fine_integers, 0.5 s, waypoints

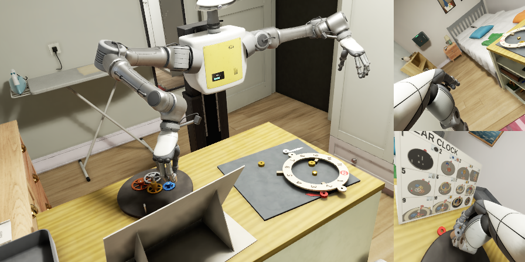R 614 -540 125, 0 1 -100, 63 -78 -1, 12, tips 16 35 134, 25 65 135, 7 62 135, -11 47 60. L 520 416 211, 0 0 -100, -100 0 0, 104, tips 9 10 133, 25 -112 135, 7 -113 135, -11 -113 131. Base. Camera 1458 -836 762, -79 38 -48, 48 87 -11
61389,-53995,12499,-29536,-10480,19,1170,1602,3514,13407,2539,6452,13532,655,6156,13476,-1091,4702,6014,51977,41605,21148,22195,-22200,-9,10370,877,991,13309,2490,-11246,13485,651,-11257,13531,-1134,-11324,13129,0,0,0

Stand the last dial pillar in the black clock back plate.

60258,-64874,10447,-29863,-9572,81,0,1610,5060,12907,2362,5394,13181,611,5609,13161,-1090,4711,6016,51989,41603,21142,22199,-22201,-28,10370,877,991,13309,2492,-11246,13485,653,-11256,13531,-1134,-11324,13129,-6,-14,-1
